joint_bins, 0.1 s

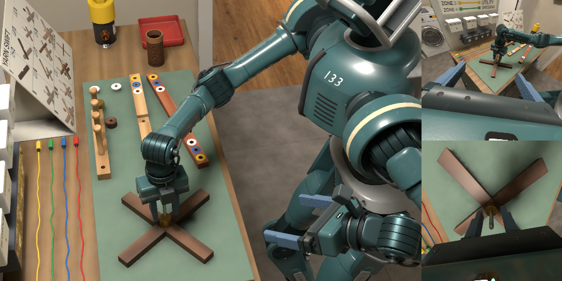R joints 63 -7 -61 63 -129 103 139, 495 67 73, -1 0 -100, -99 -16 1, 39. L joints -41 51 79 132 125 -74 142, 297 346 330, 64 -66 -39, -75 -66 -12, 110. Torso joints 440. Base. Camera 582 1043 1221, -14 -71 -69, -98 20 0

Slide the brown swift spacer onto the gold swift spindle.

130 130 124 129 135 125 95 90 128 128 128 128 128 128 128 255 128 128 128 128
